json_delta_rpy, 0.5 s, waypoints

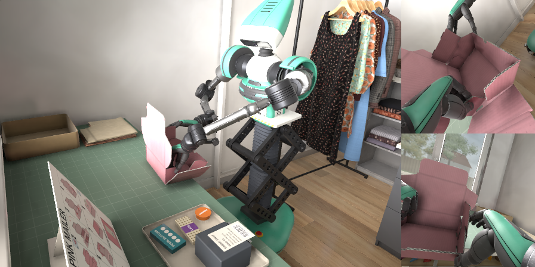R 470 -102 839, 67 25 -69, 73 -33 59, 84, tips 15 -3 125, 21 95 126, 4 97 125, -13 97 122, -27 96 107. L 597 115 812, 29 -1 -96, 6 100 1, 0, tips 15 -41 124, 21 -53 126, 2 -50 124, -12 -48 122, -28 -49 109. Base. Camera 1115 1079 1440, -51 -77 -39, -84 54 3

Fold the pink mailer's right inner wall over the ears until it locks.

{"right": {"position": {"x": 39.2, "y": 3.5, "z": 14.3}, "rotation": {"roll": -0.5, "pitch": -2.5, "yaw": -1.3}, "grip": 0.82, "thumb": {"thumb_x": 0.3, "thumb_y": 5.4, "thumb_z": 0.6}, "index": {"index_x": -0.1, "index_y": -1.5, "index_z": 0.0}, "middle": {"middle_x": 0.0, "middle_y": -1.5, "middle_z": 0.0}, "ring": {"ring_x": 0.0, "ring_y": -5.0, "ring_z": 0.0}, "little": {"little_x": 0.0, "little_y": -3.0, "little_z": 1.0}}, "left": {"position": {"x": -5.5, "y": 1.7, "z": -14.6}, "rotation": {"roll": 0.2, "pitch": 1.5, "yaw": -0.1}, "thumb": {"thumb_x": 5.4, "thumb_y": -37.4, "thumb_z": -21.7}, "index": {"index_x": -2.4, "index_y": 24.0, "index_z": -12.3}, "middle": {"middle_x": 2.2, "middle_y": 9.8, "middle_z": -4.9}, "ring": {"ring_x": 1.3, "ring_y": 5.8, "ring_z": -2.8}, "little": {"little_x": 0.1, "little_y": 0.0, "little_z": 0.0}}}
